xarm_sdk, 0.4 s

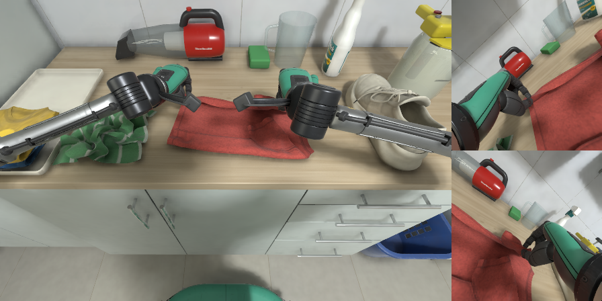R 535 -131 950, 42 -6 -91, 90 -11 42, 0, tips 14 40 123, 16 55 124, 7 45 63, -10 43 56, -22 41 51. L 596 104 919, 40 -11 -91, -88 23 -42, 0, tips 16 -40 123, 17 -54 124, 7 -45 62, -10 -43 56, -22 -42 51. Base. Head 0 46. Camera 131 0 1292, 60 0 -80, 0 -100 0
right.set_servo_cartesian([535.1, -131.3, 950.1, 155.2, 0.5, 83.1])
right.set_gripper_position(0)
right.move_thumb(14.4, 39.7, 122.9)
right.move_index(16.3, 55.0, 124.2)
right.move_middle(6.7, 44.7, 62.6)
right.move_ring(-10.4, 42.7, 55.9)
right.move_little(-21.8, 41.4, 51.0)
left.set_servo_cartesian([595.8, 104.1, 918.6, -155.4, -0.2, -104.7])
left.set_gripper_position(0)
left.move_thumb(15.8, -40.0, 122.5)
left.move_index(16.8, -53.7, 123.5)
left.move_middle(6.5, -45.1, 62.4)
left.move_ring(-10.3, -42.9, 55.7)
left.move_little(-21.9, -42.2, 50.8)
base.move(0.0, 0.0, 0.0)
head.move(0.1, 45.9)

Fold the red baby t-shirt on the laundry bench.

right.set_servo_cartesian([517.8, -128.6, 939.7, 151.8, 0.5, 81.0])
right.move_thumb(17.0, 55.0, 116.7)
right.move_index(19.2, 38.9, 117.2)
right.move_middle(6.6, 44.8, 62.6)
right.move_ring(-10.7, 42.9, 55.8)
right.move_little(-21.4, 41.3, 51.3)
left.set_servo_cartesian([590.3, 104.4, 917.1, -151.7, -0.5, -104.1])
left.move_thumb(20.9, -76.9, 100.5)
left.move_index(23.8, -19.7, 101.4)
left.move_middle(6.5, -45.1, 62.3)
left.move_ring(-10.5, -43.2, 55.5)
left.move_little(-21.5, -41.8, 51.3)
